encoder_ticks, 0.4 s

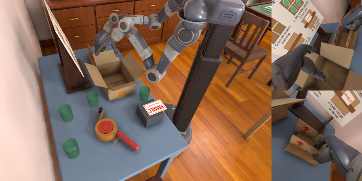R joints 34 43 -57 66 51 -58 -28, 602 -162 83, 1 0 -100, 78 63 0, 19, tips 15 30 124, 24 64 125, 6 64 125, -10 41 66, -22 39 59. L joints -17 24 -8 107 -12 -96 20, 489 68 208, 0 0 -100, -100 0 0, 96, tips 15 12 123, 21 -106 124, 4 -106 125, -13 -107 122, -28 -104 102. Torso joints 628. Base. Camera 223 934 825, 6 -69 -72, -99 -15 7
2438,2542,1401,2794,2633,1383,1731,19,15,30,124,24,64,125,6,64,125,-10,41,66,-22,39,59,1854,2323,1961,3260,1914,953,2277,96,15,12,123,21,-106,124,4,-106,125,-13,-107,122,-28,-104,102,628,0,0,2048

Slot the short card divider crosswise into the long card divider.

2438,2542,1401,2794,2633,1383,1731,6,15,36,124,24,55,125,6,56,125,-10,41,66,-22,39,59,1854,2323,1961,3260,1914,953,2277,96,15,12,123,21,-106,124,4,-106,125,-13,-107,122,-28,-104,102,627,0,0,2048
